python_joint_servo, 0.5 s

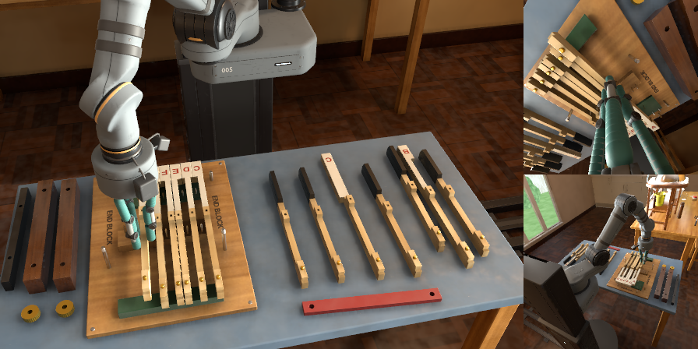R joints 26 2 36 108 -10 41 -40, 527 -246 84, 2 -1 -100, 1 -100 1, 20. Torso joints 717. Base. Camera 1219 -150 840, -72 14 -67, 19 98 0
arm.servo_j([0.462, 0.035, 0.627, 1.880, -0.177, 0.710, -0.691])
arm.gripper.move(0.020)
torso.move(0.717)
base.move(0.000, 0.000, 0.000)

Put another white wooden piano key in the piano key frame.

arm.servo_j([0.459, 0.039, 0.659, 1.889, -0.164, 0.662, -0.679])
arm.gripper.move(0.012)
